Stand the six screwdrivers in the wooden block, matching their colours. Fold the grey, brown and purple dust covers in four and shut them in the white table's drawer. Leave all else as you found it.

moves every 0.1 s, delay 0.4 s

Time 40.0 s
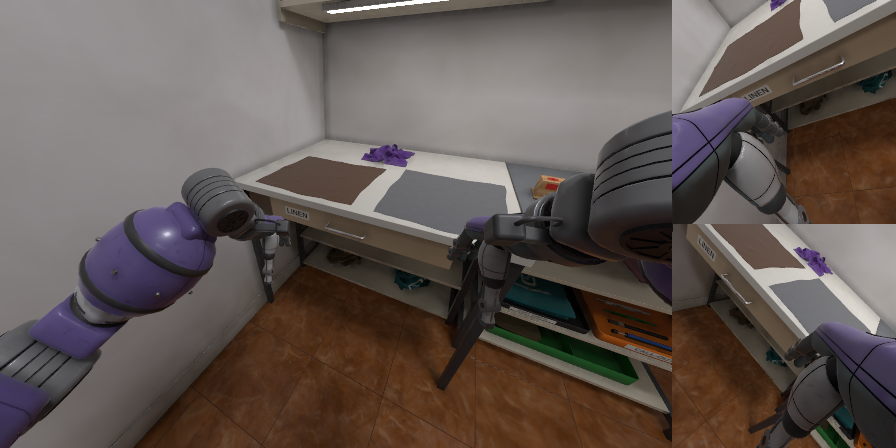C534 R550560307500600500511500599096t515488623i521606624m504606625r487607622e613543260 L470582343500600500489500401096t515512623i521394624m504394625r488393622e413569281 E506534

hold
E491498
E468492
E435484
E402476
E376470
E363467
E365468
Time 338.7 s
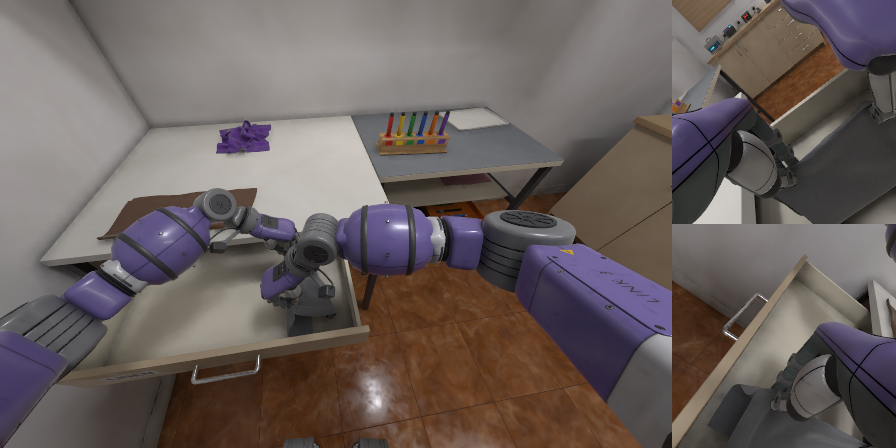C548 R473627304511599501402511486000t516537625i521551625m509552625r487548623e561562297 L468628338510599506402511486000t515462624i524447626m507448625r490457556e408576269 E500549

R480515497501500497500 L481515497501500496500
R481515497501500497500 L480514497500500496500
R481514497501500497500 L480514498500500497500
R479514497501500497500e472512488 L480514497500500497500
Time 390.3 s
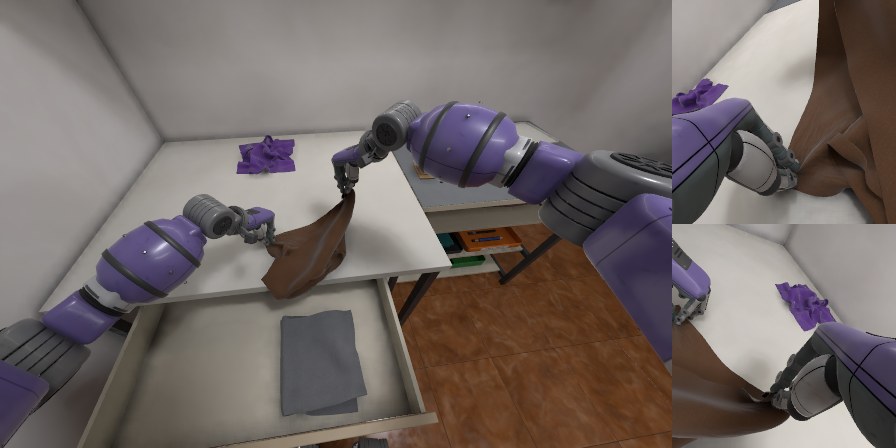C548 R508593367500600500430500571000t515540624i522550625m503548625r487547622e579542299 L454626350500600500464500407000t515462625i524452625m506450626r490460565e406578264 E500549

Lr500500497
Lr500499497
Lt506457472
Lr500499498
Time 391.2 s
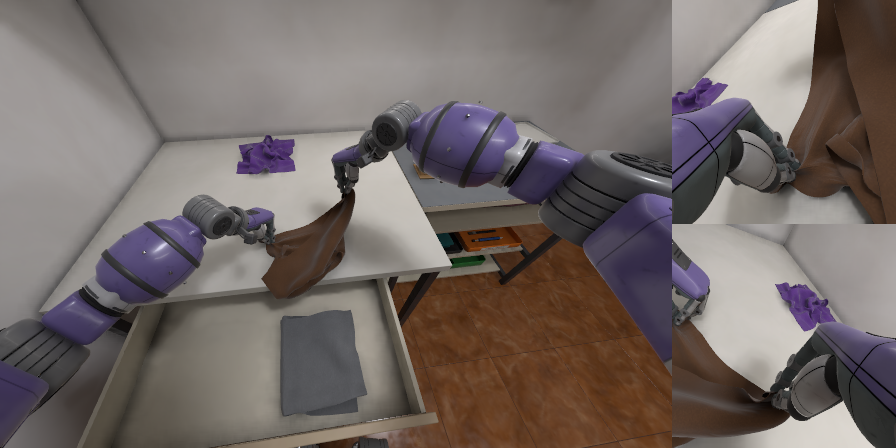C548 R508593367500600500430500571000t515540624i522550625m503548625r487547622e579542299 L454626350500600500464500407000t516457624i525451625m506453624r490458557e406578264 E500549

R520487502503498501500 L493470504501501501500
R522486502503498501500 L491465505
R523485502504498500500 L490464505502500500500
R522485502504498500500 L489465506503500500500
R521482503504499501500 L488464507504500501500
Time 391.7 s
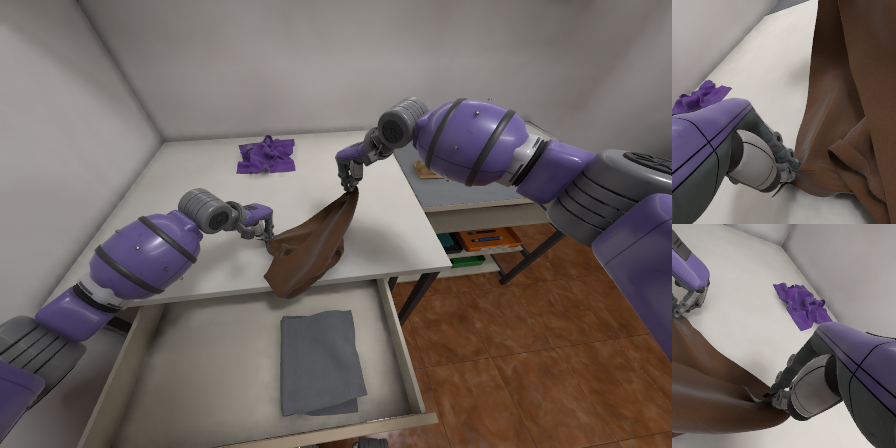C548 R512590368500600503429498571000t515540624i522550625m503548625r487547622e584540297 L453619351499600500464500407000t516457624i525451625m506453624r490456555e404575265 E500549

R516479504504499501500 L489465506503501501500
R508476505504499500500 L489466506503501500500
R504474507503500500500m503486492e501486501 L489466506503500500500
R503474508503500500500 L490466506503500501500
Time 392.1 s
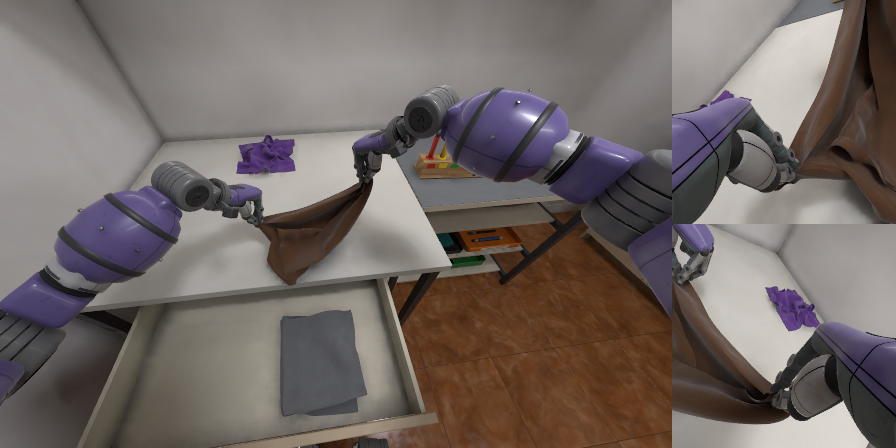C548 R522583369499600508427493569000t515540624i522550625m503548625r487547622e592538293 L448603353499600504464504407000t516457624i525451625m506453624r490456555e400569267 E500549

R503473508504500500500 L492465508504500501500
R504474508504501500500 L494466509504500501500
R504472508504501500500 L495465510504500502500
R504473508503501499500 L496465510504499501500
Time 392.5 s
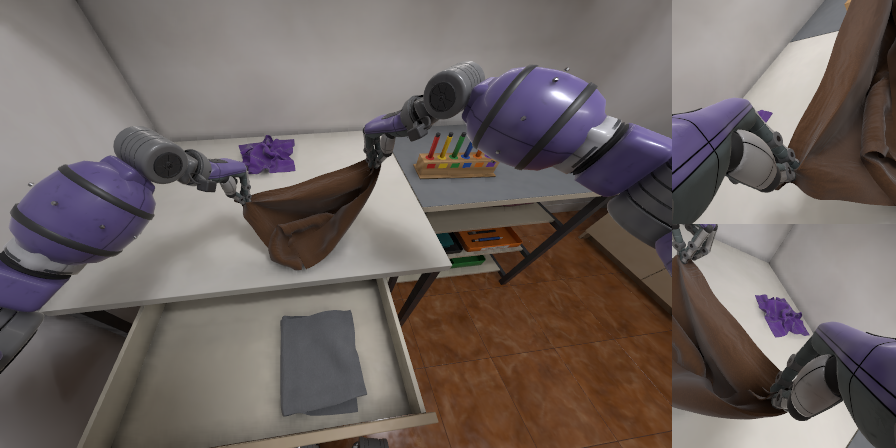C548 R525572371497599514427489567000t515541624i522550625m503548626r487547622e593534293 L444588356499600509463508408000t516457624i525451625m506452624r490456555e398563269 E500549

R504473509503501499500 L496465510504499501500
R503473509504501500500 L496464510504500501500
R504473508504501500500 L496465510504500501500
R504474507503501500500e498486501 L496466510504500501500
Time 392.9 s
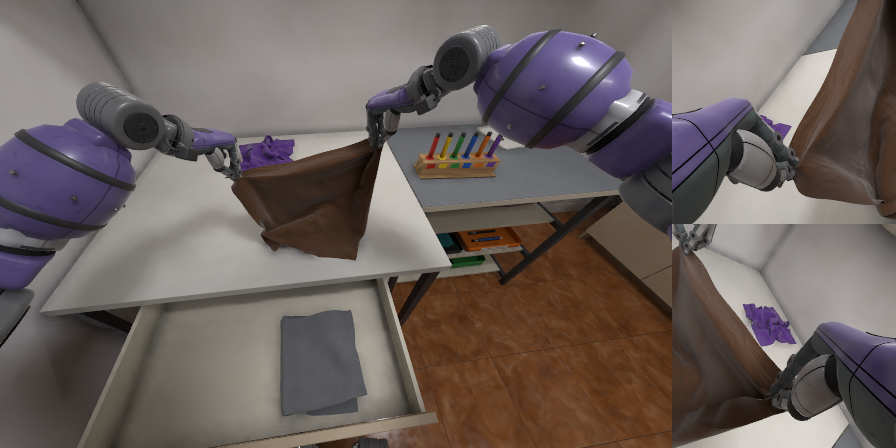C548 R525561374497598519427485566000t515541623i522550625m503549626r487547622e592530294 L443573360498599516462514408000t516455623i525450626m506453624r490456555e399558274 E500549

R504473508504501500500 L495465510505500501500
R504473509504501499500 L495464511505499502500
R504474508503501499500 L495465510504499502500
R505473509504501500500 L495465510504499501500e504480510
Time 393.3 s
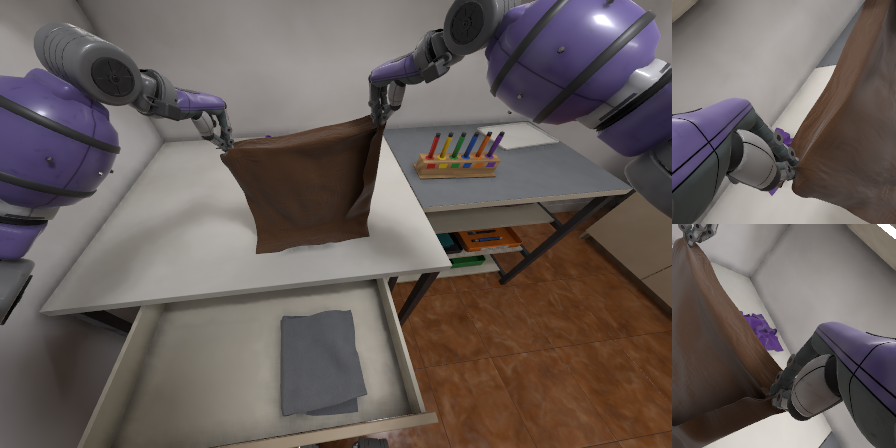C548 R526549378496597524427481566000t514541623i522550625m503549626r487547622e590525295 L442557365498598522462519409000t516455623i526449626m506453624r490456555e400552280 E500549

R505475508504501500500 L495466510504500501500
R505479507503501500500 L495472508504500501500
R505483507502501499500 L495477507503499501500
R505487505502501499500 L495482506502499501500
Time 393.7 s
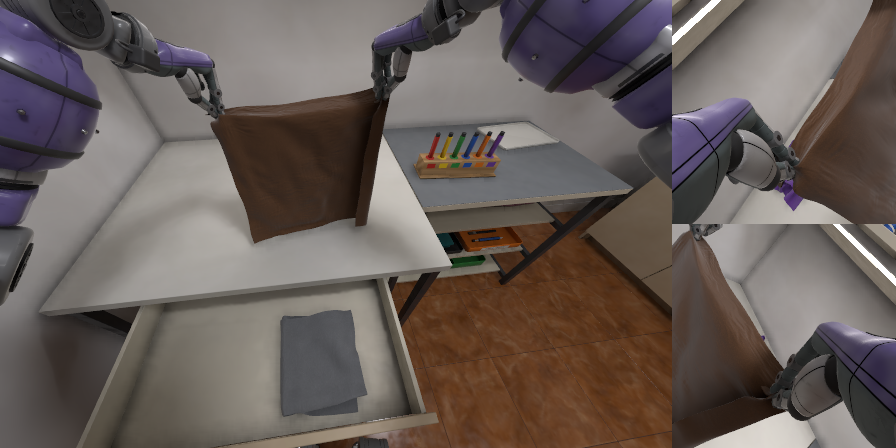C548 R526537381496596529427477565000t514541623i522550625m503549626r487547622e588519296 L441541369497596528462525411000t516455623i526449626m506453624r490456555e403544285 E500549

R505493504 L495489504i489526486
L496496502501499501500
R505500502
hold
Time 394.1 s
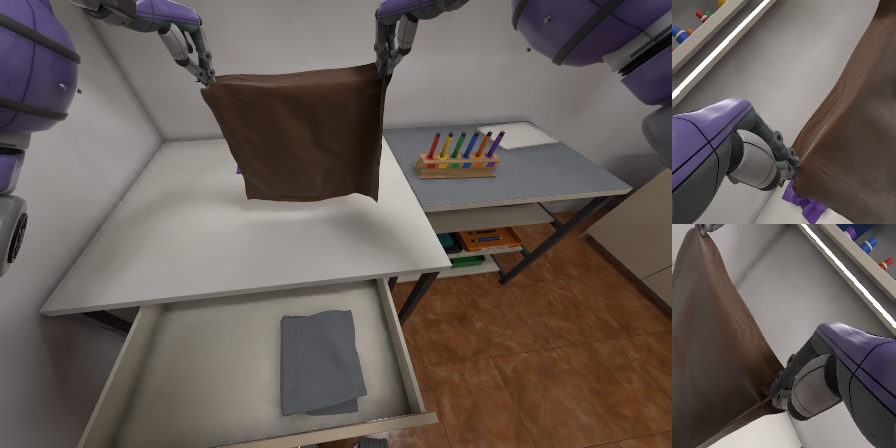C548 R526528383495594533427474563000t514541623i522550625m503549626r487547622e585516297 L441529373496594533462529412000t516454623i526449626m506453624r490456555e405539288 E500549

hold
hold
hold
hold
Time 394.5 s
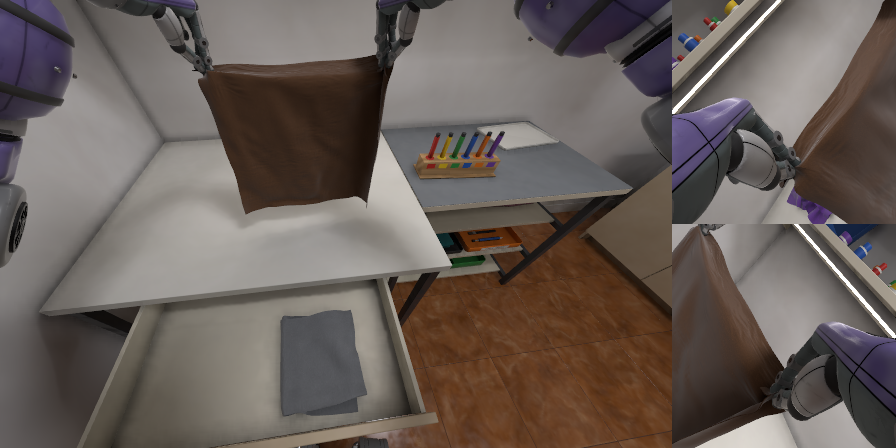C548 R526526384495594534427474563000t514541623i522550625m503549626r487547622e585516297 L441527374496594534462530413000t517454623i526449626m506453624r490456555e406538289 E500549

hold
hold
hold
hold
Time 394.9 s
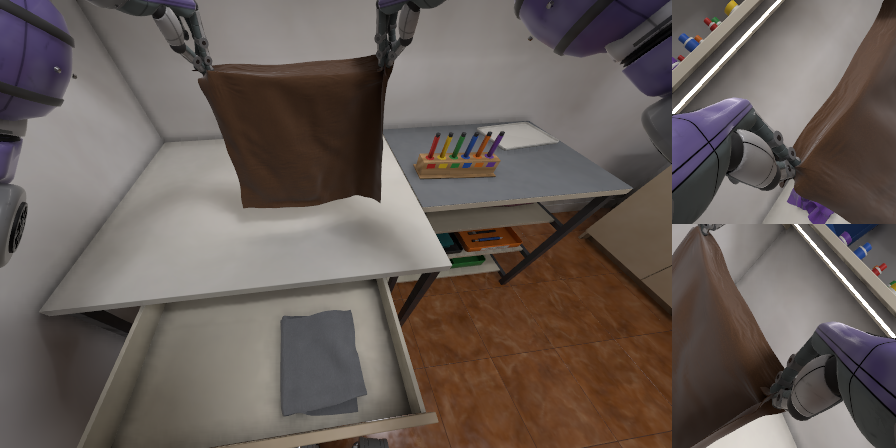C548 R526526384495594534427474563000t514541623i522550625m503549626r487547622e585516297 L441527374496594534462530413000t517454623i526449626m506453624r490456555e406538289 E500549

hold
hold
hold
hold
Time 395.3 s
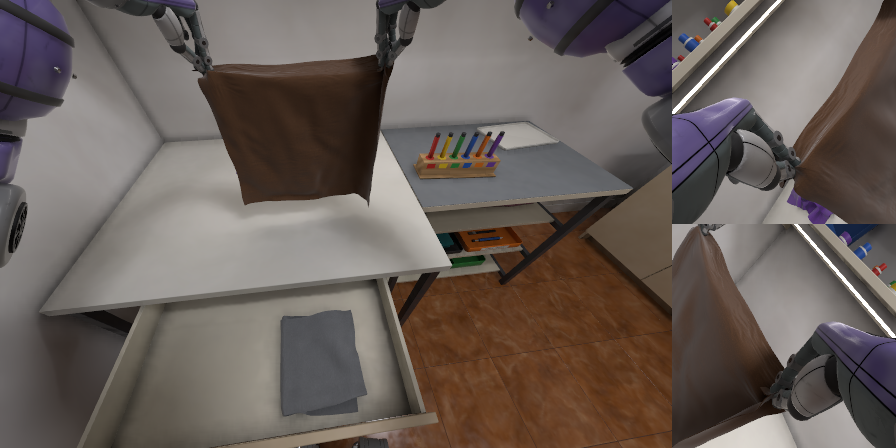C548 R526526384495594534427474563000t514541623i522550625m503549626r487547622e585516297 L441527374496594534462530413000t516454623i526449626m506453624r490456555e406538289 E500549

hold
hold
hold
hold
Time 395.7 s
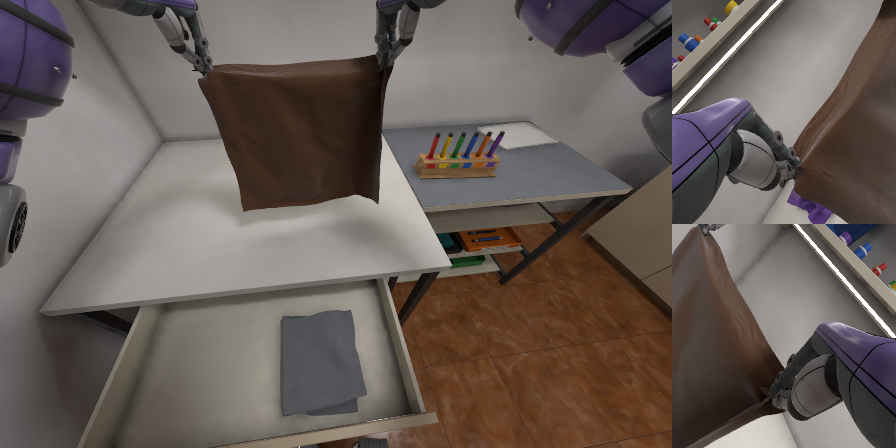C548 R526526384495594534427474563000t514541623i522550625m503549626r487547622e585516297 L441527374496594534462530413000t516454623i526449626m506453624r490456555e406538289 E500549

hold
hold
hold
hold
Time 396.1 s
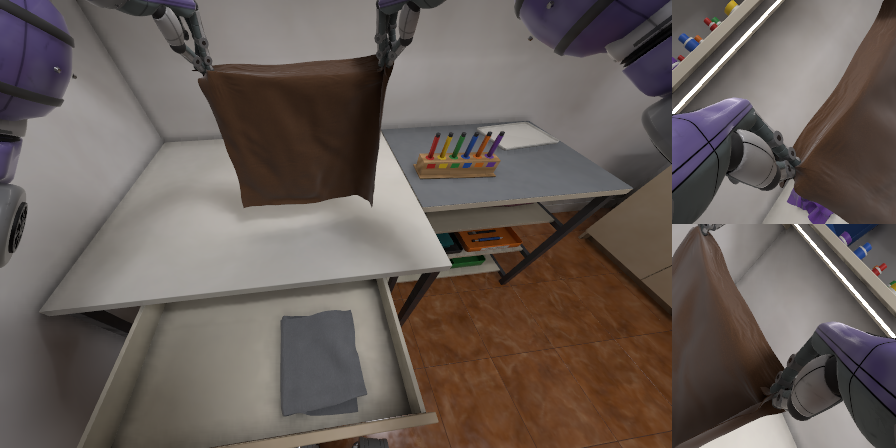C548 R526526384495594534427474563000t514541623i522550625m503549626r487547622e585516297 L441527374496594534462530413000t516454623i526449626m506453624r490456555e406538289 E500549

hold
hold
hold
hold
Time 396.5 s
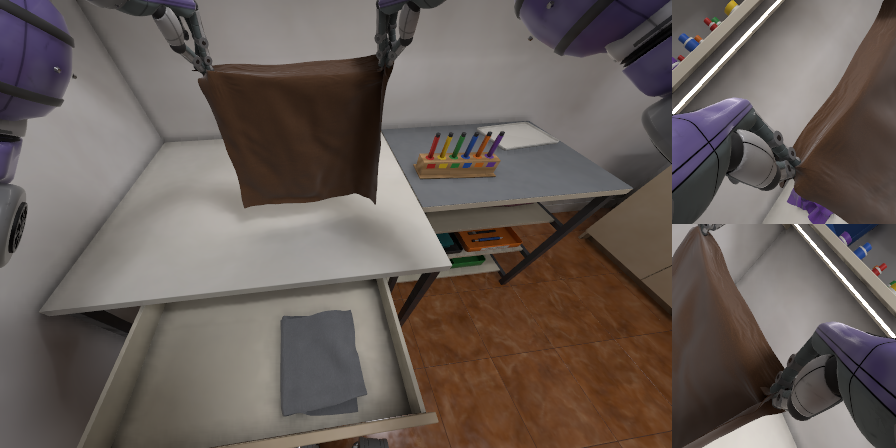C548 R526526384495594534427474563000t514541623i522550625m503549626r487547622e585516297 L441527374496594534462530413000t516454623i526449626m506453624r490456555e406538289 E500549

hold
hold
hold
hold
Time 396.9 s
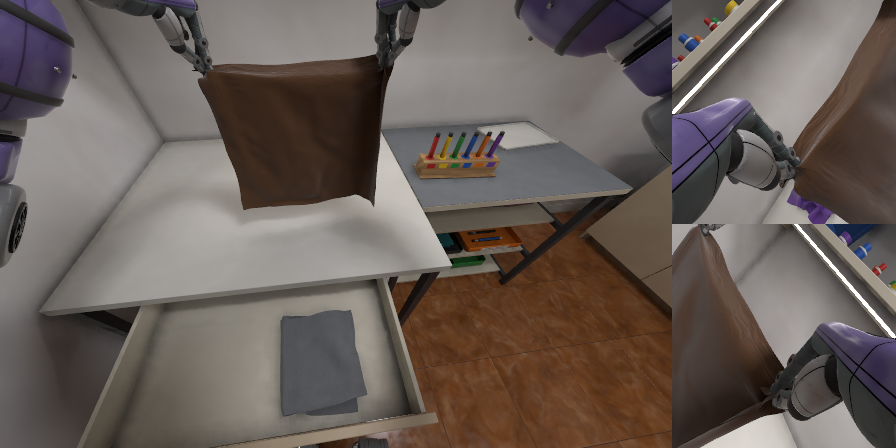C548 R526526384495594534427474563000t514541623i522550625m503549626r487547622e585516297 L441527374496594534462530413000t516454623i526449626m506453624r490456555e406538289 E500549

hold
hold
R501501501 L499501501
R499501501 L502501501
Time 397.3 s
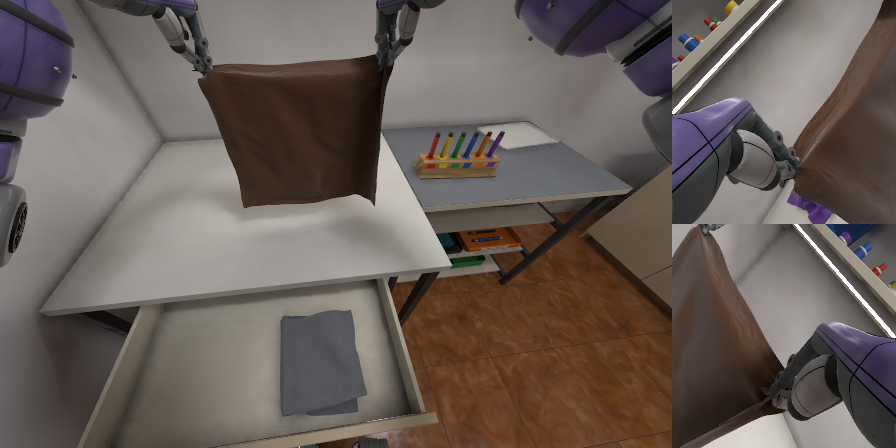C548 R526526384495594534427474563000t514541623i522550625m503549626r487547622e585516297 L441527374496594534462530413000t516454623i526449626m506453624r490456555e406538289 E500549

R499501501 L501501501
Lm497519487
R501501500
hold
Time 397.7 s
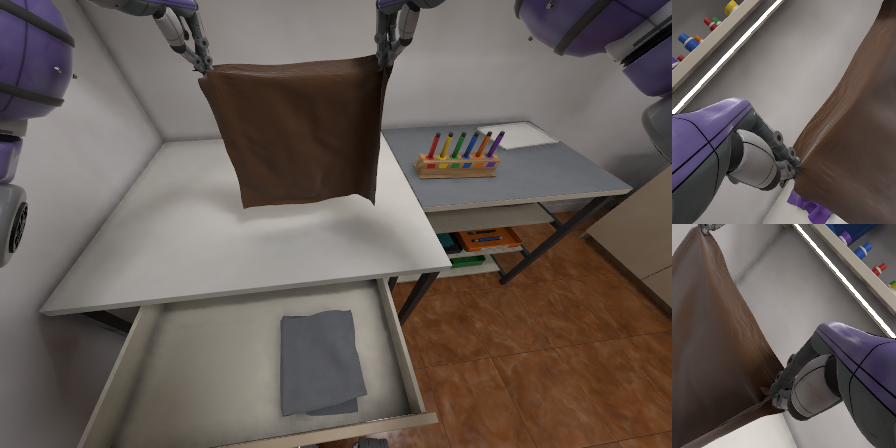C548 R526526384495594534427474563000t514541623i522550625m503549626r487547622e585516297 L441527374496594534462530412000t516454623i526449626m506453624r490456555e406538289 E500549

hold
hold
hold
hold
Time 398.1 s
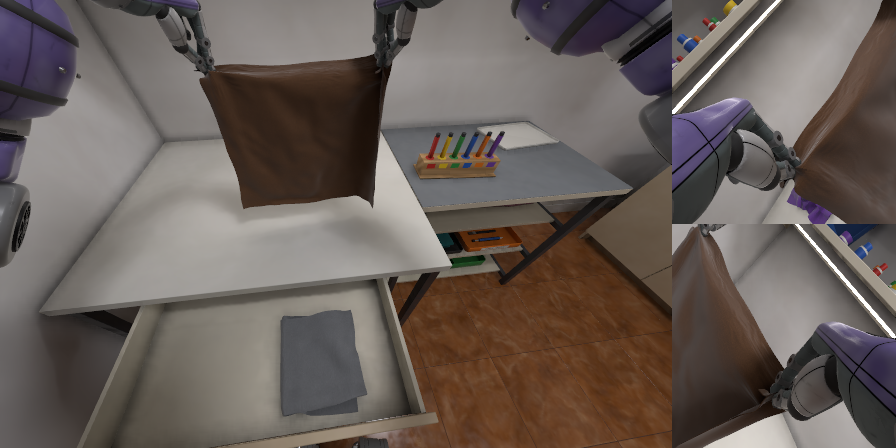C548 R525526384495594534427474563000t514541623i522550625m503548626r487547622e585516297 L442527374496594534462530412000t516454623i526449626m506454624r490456555e406538289 E500549

hold
hold
hold
hold
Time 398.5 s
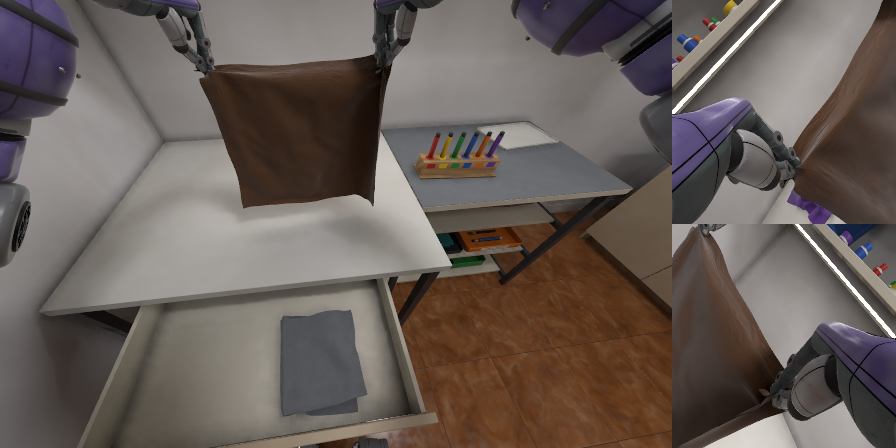C548 R525526384495594534427474563000t514541623i522550625m503548626r487547622e585516297 L442527374496594534462530412000t516454623i526449626m506454624r490456555e406538289 E500549

hold
hold
hold
hold
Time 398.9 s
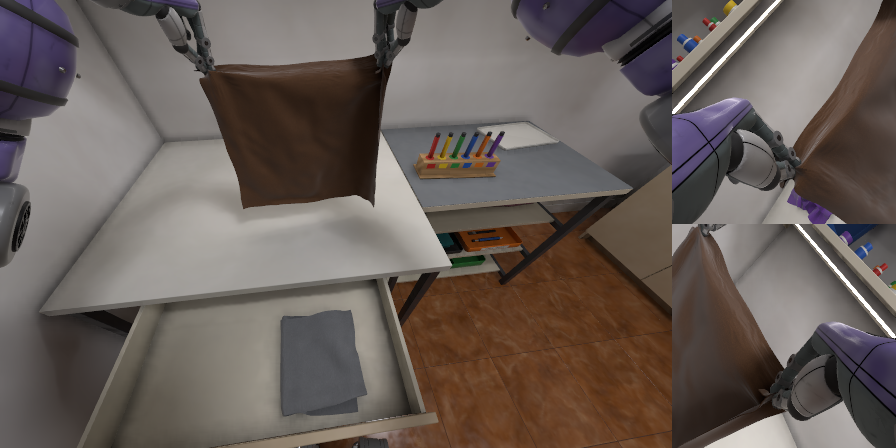C548 R525526384495594534427474563000t514541623i522550625m503548626r487547622e585516297 L442527374496594534462530412000t516454623i526449626m506454624r490456555e406538289 E500549

hold
hold
R502502501501497498500 L499501501500500500500
R502504501503493496500 L499502501500501500500
R502505501504489495500 L499503501501502501500
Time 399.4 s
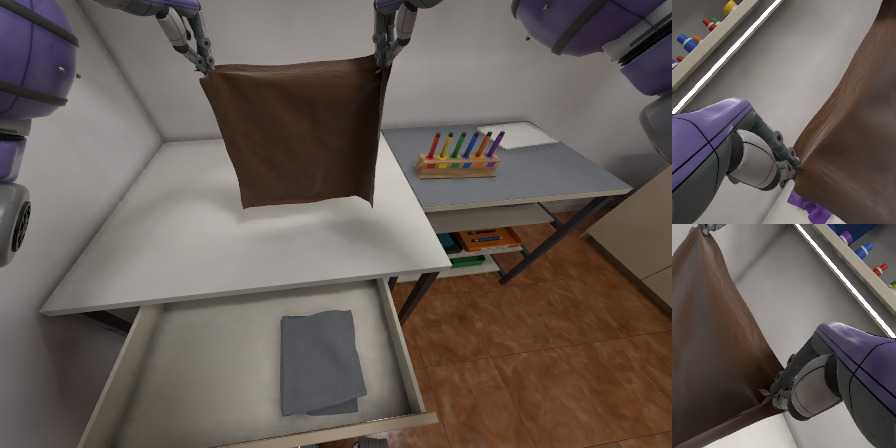C548 R525526384495594534427474563000t514541623i522550625m503548626r487547622e585516297 L442527374496594534462530412000t516454623i526449626m506454624r490456555e406538289 E500549

R502505501505486494500 L499504501
R501506501505485494500 L499505501501501501500
R501506501505485493500 L499504501501502501500
R502505502505485493500 L499504501501502501500
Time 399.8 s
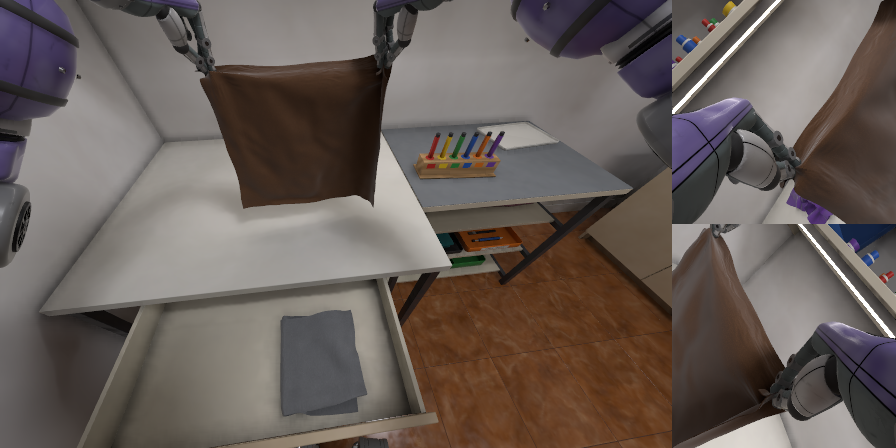C548 R526527384496593537420475555000t514541623i522550625m503549626r487547622e584517298 L442527374496594535460530413000t516454623i526449626m506454624r490456555e406538289 E500549

R502506501505485493500 L499504501501502501500
R502506501505485493500 L500504502501502501500
R502506501505485493500e494498502 L500504502501501501500
R502505501505486492500 L499505501501501501500
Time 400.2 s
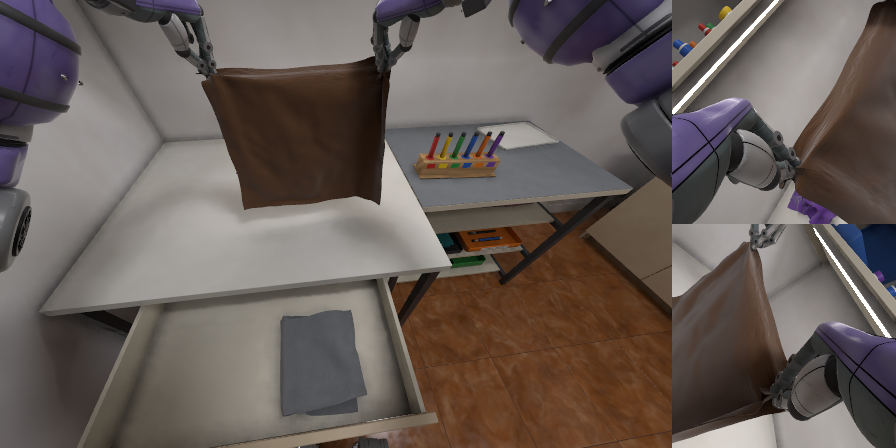C548 R526529385496590543408480533000t514541623i522550625m503549626r487547622e583519299 L442528374496593536458531415000t516454623i526449626m506454624r490456555e406540288 E500549

R503505501505486491500 L498505501502502501500
R503506502504486491500 L498506502
R503505502504486491500 L498506502502501501500
R503505501504486491500 L498506502502501501500
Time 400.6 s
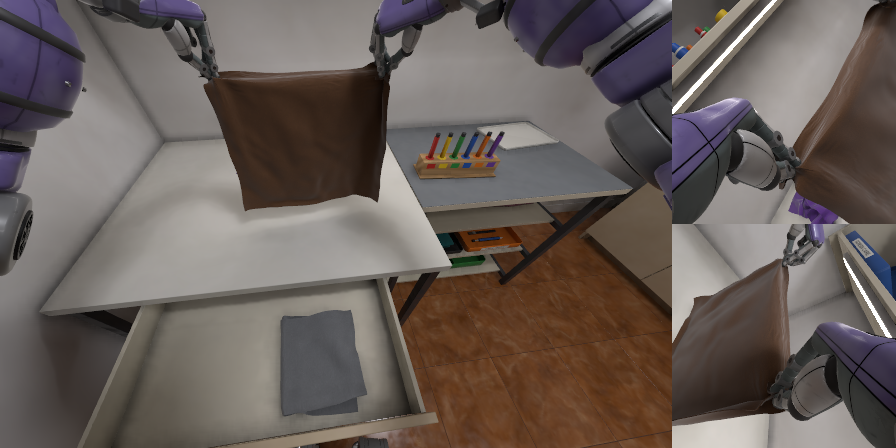C548 R526531385495587550401488510000t514541623i521550625m503549626r487547622e580519300 L442530375495593538455532416000t516454623i526449626m506454624r490456555e405541288 E500549

R504505501504486491500t508541474 L498506501502501501500
R503504501504488492500 L497506501502500500500
R503503501503490494500 L497505501502500500500
R502503501503492495500 L497505501
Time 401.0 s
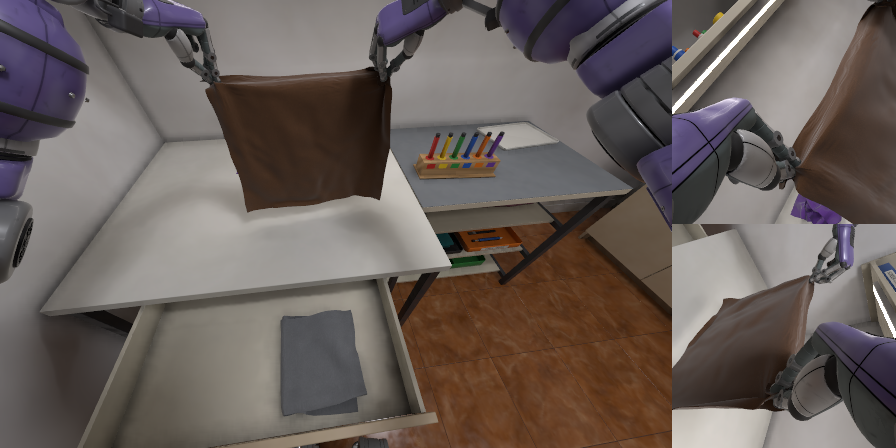C548 R527533386494584554401501488000t513541623i521550625m503549626r487547622e575517302 L441532376495591540453534418000t516454623i526449626m506454624r490456555e404543287 E500549

R502502501502495496500
L499502501501499500500
R501501500500499499500
hold
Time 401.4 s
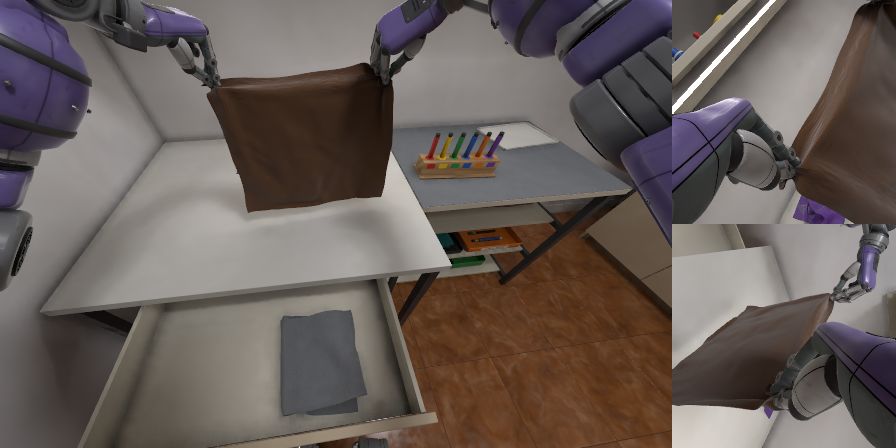C548 R528534387493581558405511472000t513542623i521550625m503550626r487547622e571515303 L441534376495590543453535419000t516454623i526449626m506454624r490456555e404544285 E500549

hold
hold
hold
R502505494499501499500 L500505494499500500500
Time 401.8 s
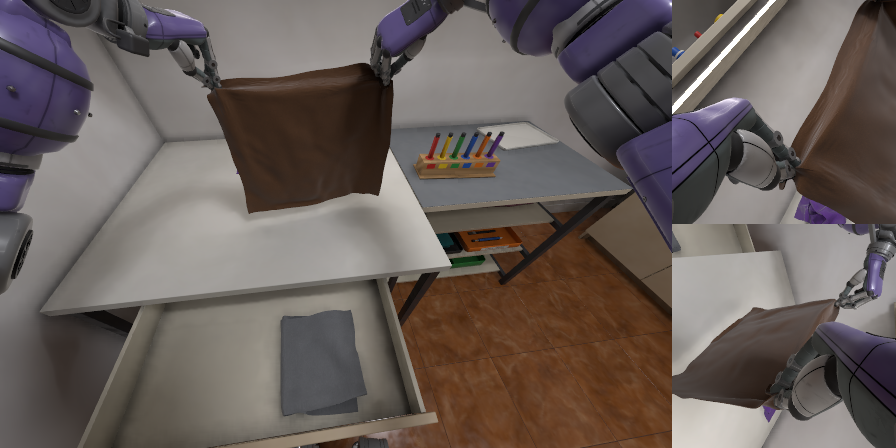C548 R528534387493581558406513470000t513542623i521550625m503550626r487547622e570515303 L441534376495590543453536419000t516454623i526449626m506454624r490456555e403545285 E500549

R502509487498501499500 L501510487498500500500
R503514480497501499500 L502515480498500500500
R503516476496501500500 L503517476498500500500
R503518474496500500500e529513489 L503518475497501500500
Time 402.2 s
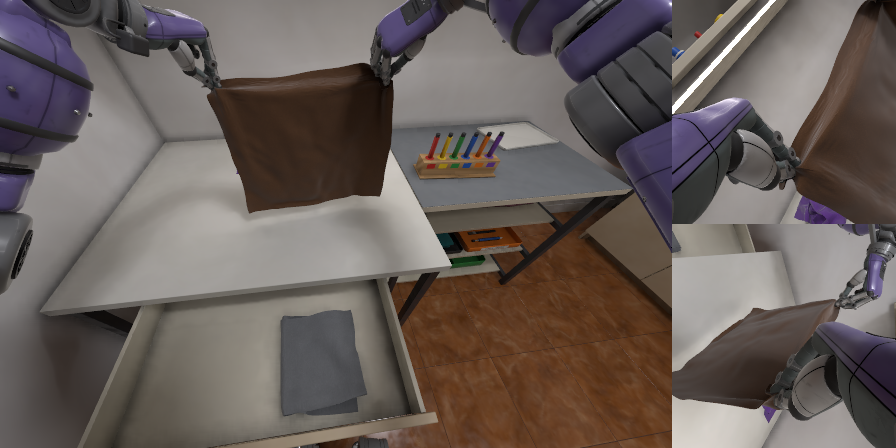C548 R528535386493581558406513470000t513542623i521550625m503550626r487547622e571516302 L441535375495590543453536419000t516454623i526449626m506454624r490456555e403545284 E500549

R504519474495500499500 L502519475496500500500
R504520475495501499500 L502520476496500500500
R504522476495501499500 L502521477497500500500
R503522476495500500500 L503522477497500500500
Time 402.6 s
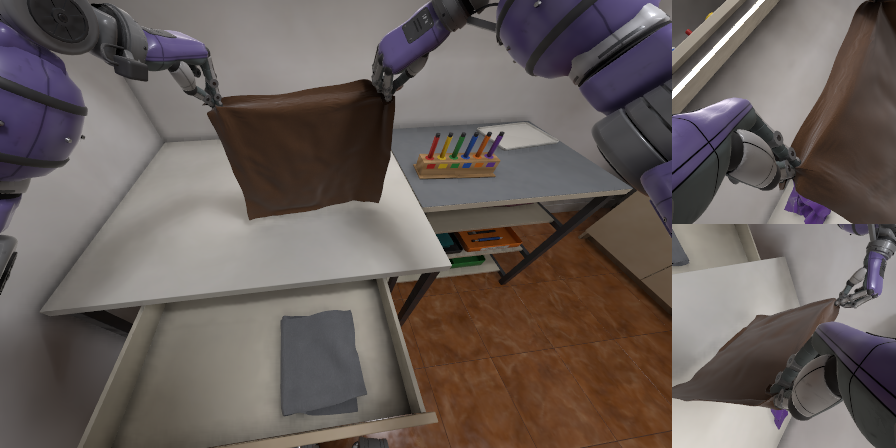C548 R529542376494584554406513470000t513542623i521550625m503550626r487547622e583522299 L442541365495591540453533418000t516454623i526449626m506454624r490456555e398549278 E500549

R503522478495500500500 L502523478497500499500
R503523478495500499500 L502524479497500499500
R503523479496500499500 L502524479497500500500m497519487
R503524479496500500500 L502524479497500500500
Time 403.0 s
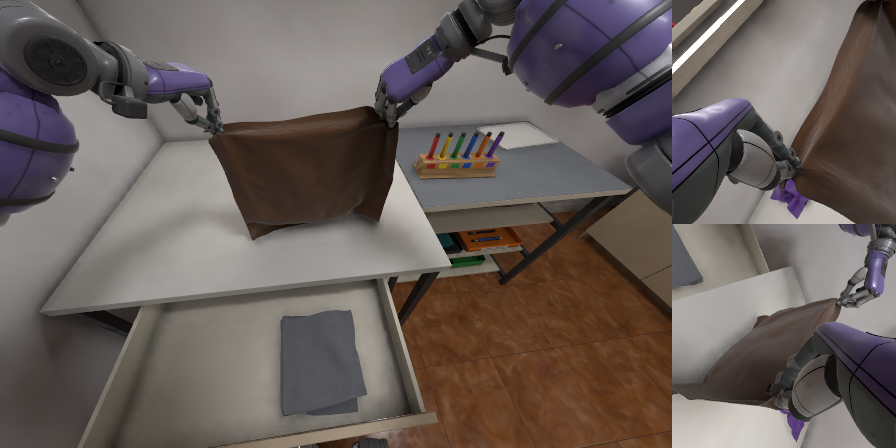C548 R531550365495587549406512469000t513542623i521549625m503550626r487547622e592528294 L443550355495593536453530417000t516454623i526449626m506454624r490456555e393553271 E500549

R504524479495501500500 L502523479497500500500
R504524478495501499500e514507488 L502523479497500499500
R503524478496500499500 L502523479497500499500
R503523479496500500500 L502523478497500500500e490496480
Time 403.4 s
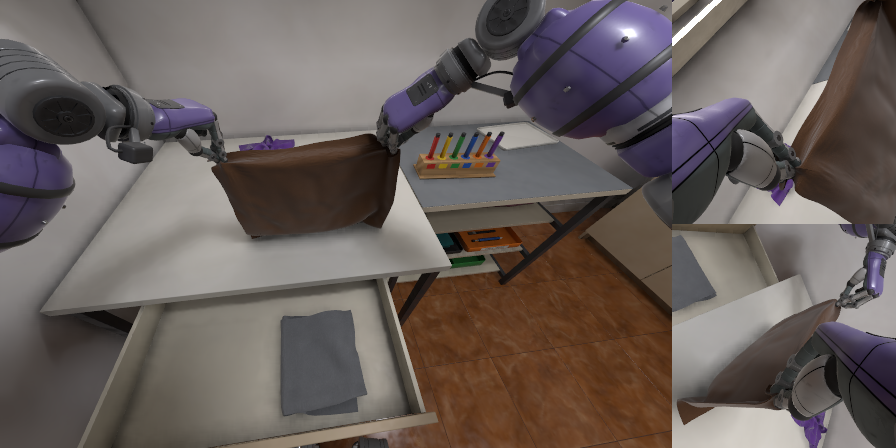C548 R532560356495590544406510468000t513542623i521549625m503550626r487547622e598533290 L444560346496594533453527416000t516454623i526450626m506455624r490456555e389555262 E500549

R503523479495500500500 L502523478497500500500
R503524478495501499500 L502524479497500500500
R503524478495501499500 L502524479497501499500
R503525478495500499500 L502524478497501499500
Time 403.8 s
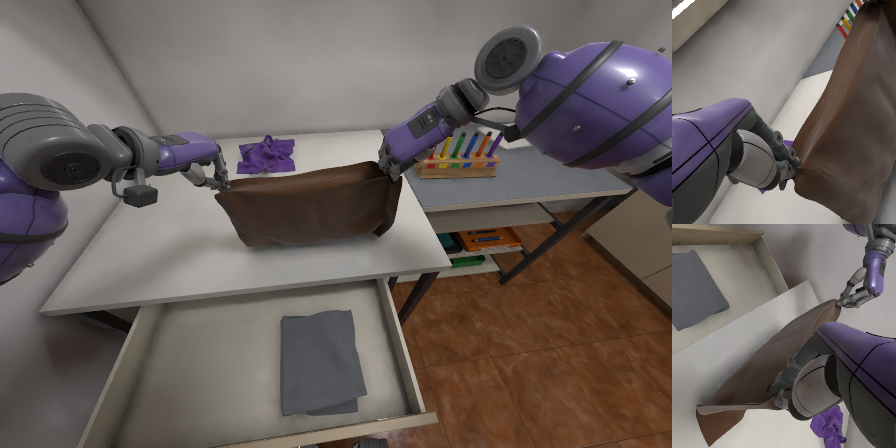C548 R533569346496592539406509468000t513541623i521549625m503550626r487547622e604537285 L446569336496596529454524415000t516454623i526450626m506455624r490456555e385555253 E500549

R503524478495500499500 L502523478497500500500
R503523479496500500500 L502523479497500500500
R503523479496501500500 L502522480497500500500
R503521481496501499500 L502520482497500500500
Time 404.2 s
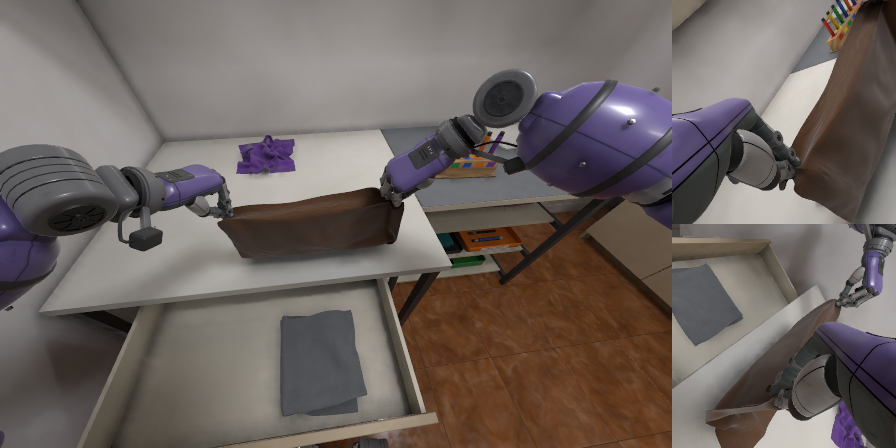C548 R534580337497595532406508467000t513541623i521549625m503550626r487547622e607540280 L447579327497597525453521414000t516454623i526450626m506455624r490456555e382553245 E500549

R503518483496500499500 L501517484
R502514488e504500494 L501513488498500499500t506460473
R501510491498500500500 L501509492
R501505495 L500505496499500500500
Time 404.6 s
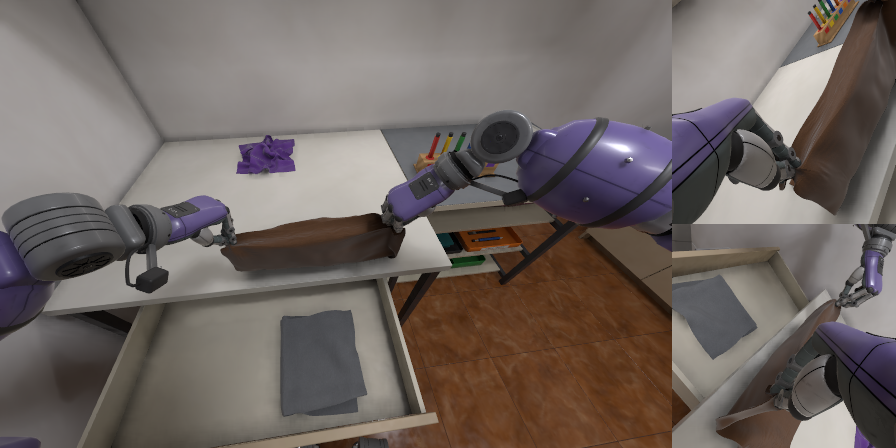C548 R535589328497596527406507467000t513541623i521549625m503550626r487547622e611544275 L448589318497598521453517413000t516454623i526449626m506455624r490456555e380550239 E500549

hold
hold
hold
Lm497519486
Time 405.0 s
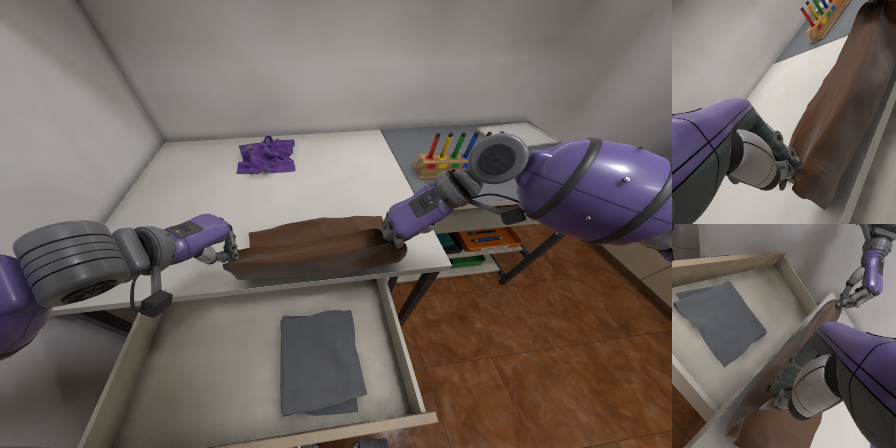C548 R536594324497597525406506466000t513541623i521549625m503550626r487547622e612544273 L448593314497598520454516413000t516454623i526449626m506455624r490456555e379549236 E500549

hold
R500501502 L499501502
R499502509499501500500 L499502508
R499504516 L498504514501500500500
R498505522499500500500 L498505521
R498505526498500499500 L498506524501500500500
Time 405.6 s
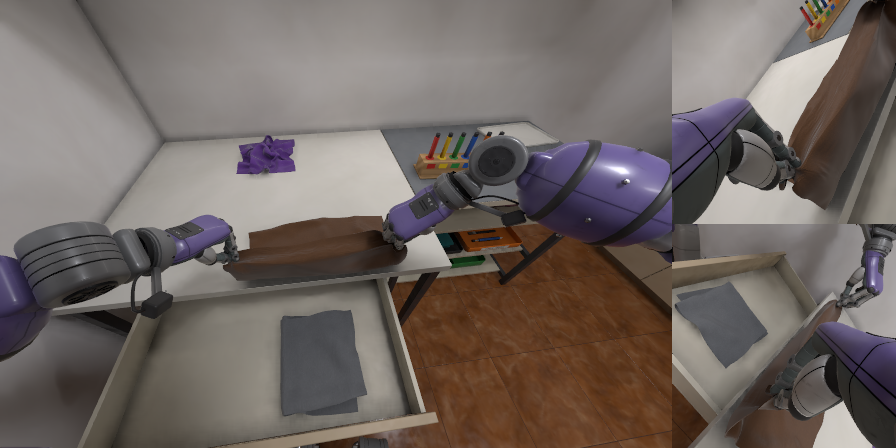C548 R536594324497597525406506467000t513541623i521549625m503550626r487547622e612544273 L448593315497598520454516413000t516454623i526449626m506455624r490456555e379549237 E500549

R498506527 L498508525
R497508526499500500500 L497510525502500500500
R498511524501500500500 L497512524
R498514523 L497514522502500500500
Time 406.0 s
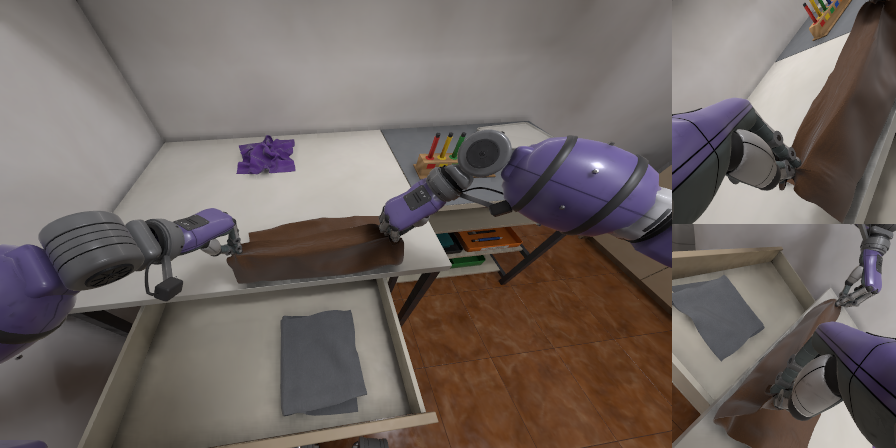C548 R535596333498597522406505467000t513541623i521549625m503550626r487547622e606546279 L447595323497598521454517413000t516454623i526449626m506455624r490456555e382557240 E500549

R498516523502500500500 L497515522502500501500
R498516522502500500500 L497516521503500501500
R498517521502500500500e485504510 L497517520
R498518520503500500500 L497518519502500500500
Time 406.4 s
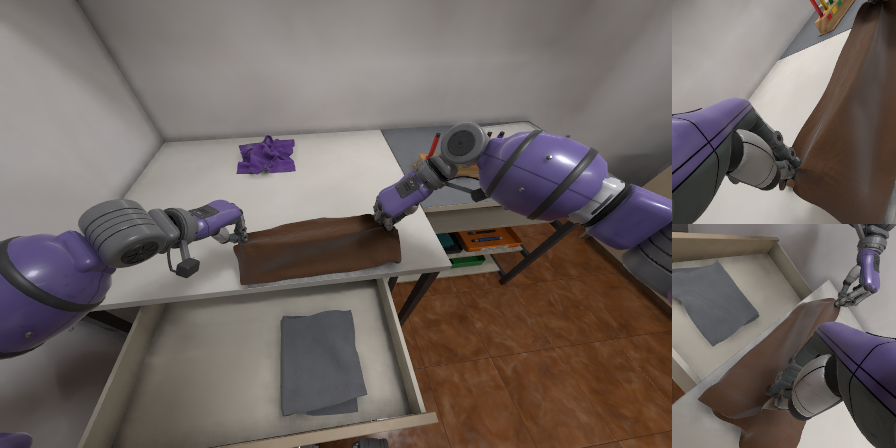C548 R534600344498597522406505467000t513541623i521549625m503550626r487547622e599549285 L446600333497597522454519413000t516454623i526449626m506455624r490456555e387564245 E500549

R498519519 L497519518503500500500
R499521517503500500500 L498521517
R499522516 L498522516503500500500
R499522514502501500500 L498521514
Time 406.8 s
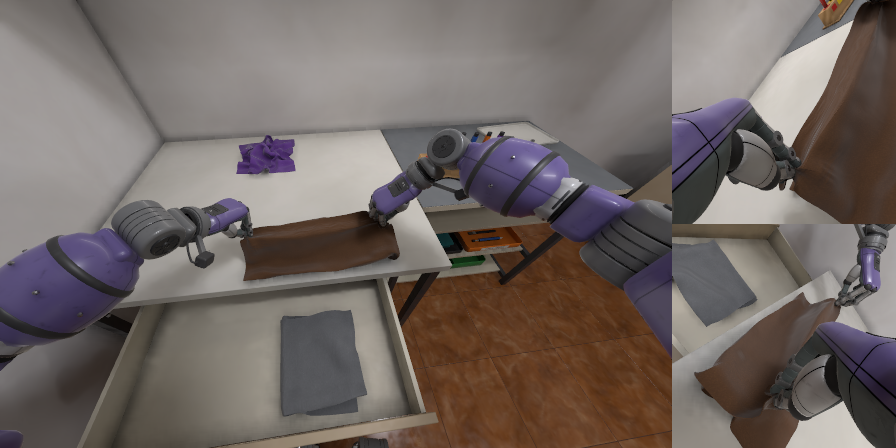C548 R533608353497597525406506466000t513541623i521549625m503550626r487547622e592551290 L445607342497597525454521414000t516454623i526449626m506455624r490456555e391569249 E500549

R499520512 L498520511
R499516509501500500500 L498516509501500501500
R500513507 L498513506
R500509504 L499508504
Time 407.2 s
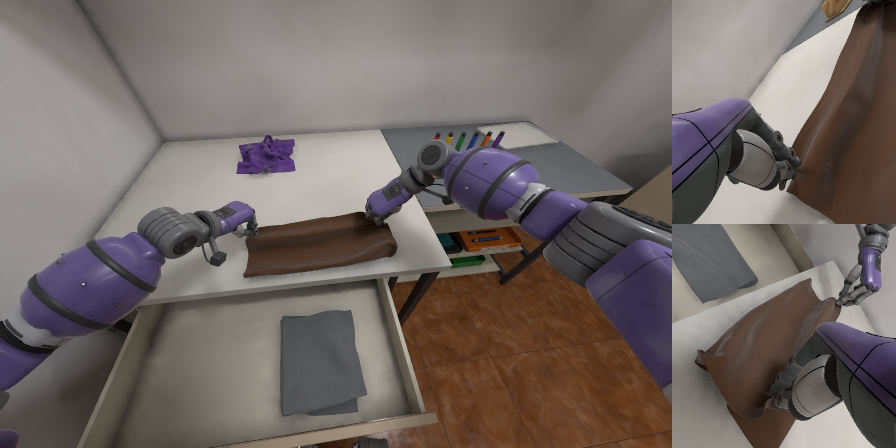C548 R532617360497596528406507467000t513541623i521549625m503550626r487547622e584556293 L444617349497596528454524414000t516454623i526449626m506455624r490456555e396574251 E500549

R500504502 L499503502
L499501501
hold
hold
